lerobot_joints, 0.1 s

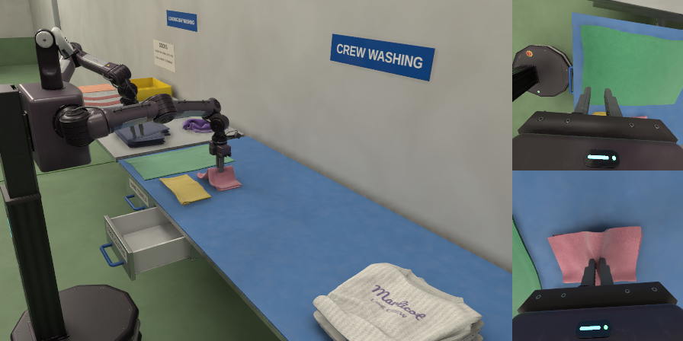R joints 97 0 -128 34 -72 35 126, 659 -131 880, 0 0 -100, 1 -100 0, 8. L joints 134 49 -122 127 -73 16 73, 417 194 991, 14 0 -99, 99 -2 14, 25. Torso joints 687. Base. Camera -230 -1670 1629, 53 75 -39, 82 -57 2
{"right_j1.pos": 96.7, "right_j2.pos": -0.1, "right_j3.pos": -128.3, "right_j4.pos": 33.5, "right_j5.pos": -72.0, "right_j6.pos": 35.3, "right_j7.pos": 126.5, "right_grip.pos": 7, "left_j1.pos": 133.8, "left_j2.pos": 48.8, "left_j3.pos": -121.9, "left_j4.pos": 127.3, "left_j5.pos": -73.0, "left_j6.pos": 15.5, "left_j7.pos": 73.1, "left_grip.pos": 23, "t1.pos": 687.5, "forward.pos": 0.0, "left.pos": 0.0, "turn_left.pos": 0.0}

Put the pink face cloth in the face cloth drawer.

{"right_j1.pos": 99.9, "right_j2.pos": 2.5, "right_j3.pos": -125.4, "right_j4.pos": 38.4, "right_j5.pos": -74.5, "right_j6.pos": 33.4, "right_j7.pos": 126.7, "right_grip.pos": 4, "left_j1.pos": 133.7, "left_j2.pos": 48.7, "left_j3.pos": -122.0, "left_j4.pos": 127.2, "left_j5.pos": -72.9, "left_j6.pos": 15.5, "left_j7.pos": 73.1, "left_grip.pos": 23, "t1.pos": 687.6, "forward.pos": -0.1, "left.pos": -0.1, "turn_left.pos": 0.0}
